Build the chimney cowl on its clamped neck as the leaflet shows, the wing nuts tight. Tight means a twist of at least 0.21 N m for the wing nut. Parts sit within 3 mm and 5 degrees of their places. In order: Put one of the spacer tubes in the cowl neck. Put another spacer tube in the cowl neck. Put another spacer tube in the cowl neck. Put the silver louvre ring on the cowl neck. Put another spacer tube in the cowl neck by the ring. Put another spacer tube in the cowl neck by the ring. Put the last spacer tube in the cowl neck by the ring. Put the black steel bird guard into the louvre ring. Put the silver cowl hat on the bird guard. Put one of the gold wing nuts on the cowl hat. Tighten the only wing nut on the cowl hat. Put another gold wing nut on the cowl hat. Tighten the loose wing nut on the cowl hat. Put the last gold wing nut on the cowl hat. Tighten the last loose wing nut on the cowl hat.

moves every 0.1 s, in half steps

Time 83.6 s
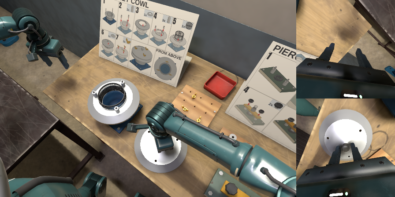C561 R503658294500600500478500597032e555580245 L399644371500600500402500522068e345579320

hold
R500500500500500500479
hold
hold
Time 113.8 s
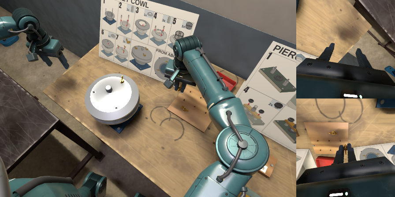C561 R520647342500600500407500537012e539589269 L399644371500600500402500522068e345579320

R396442489500472500500e476460512
R398442490498474502500e469464515
R400442490498474502500
R400442490500472500500
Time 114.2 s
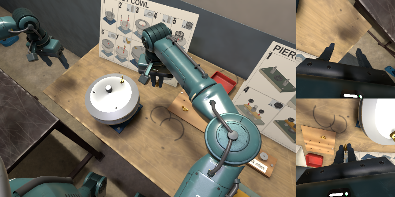C561 R499635339500600500402500518012e533581272 L399644371500600500402500522068e345579320

R398444490500472500500
R396446489500472502500
R394454491500472502500e444472523
R392462491500472500500e438472522
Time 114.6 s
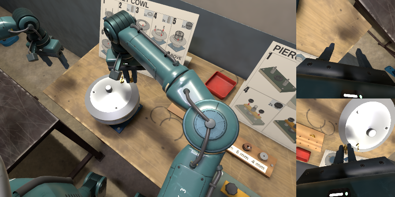C561 R477625337500600500400500498012e523576276 L399644371499600500402500522068e345579320

R388472488500474500500
R386484488500474500500
R390504489500472502500
R400522490500474502500
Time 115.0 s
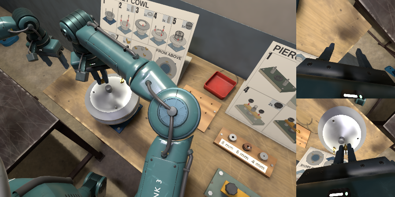C561 R454623334500600499402500478012e509574282 L399644371500600500402500522068e345579320

R424540492502480502500e457516517
R446548493502486500500e468516513
R472544498500492500500
R490530498
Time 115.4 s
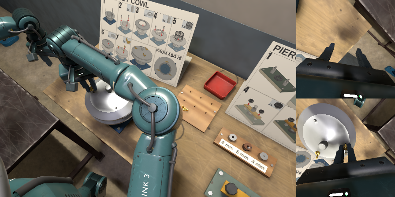C561 R444632333500600500405500470012e501578284 L399644371500600500402500522068e345579320

R500514500
hold
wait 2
R500502500
R500506500
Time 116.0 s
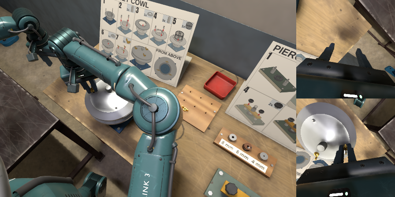C561 R444633333500600500405500470012e501579285 L399644371500600500402500522068e345579320

R500510500
R500512500
R500510500
hold
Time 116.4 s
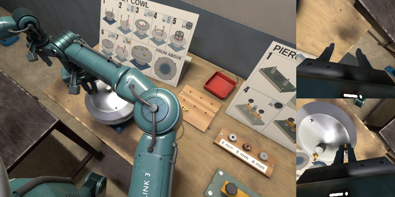C561 R444635333500600500405500470012e501580285 L399644371500600500402500522068e345579320

hold
R500502500500520500500
R500502500500558500500
R500502500500586500500
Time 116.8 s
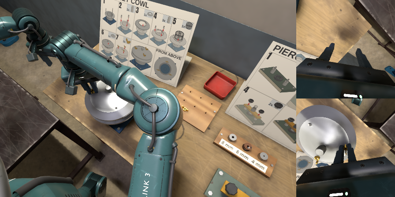C561 R444635333500600500401500487012e501580285 L399644371500600500402500522068e345579320

R500502502500596500500
R500502502500598500500
R500502502500598500500
R500502502500598500500
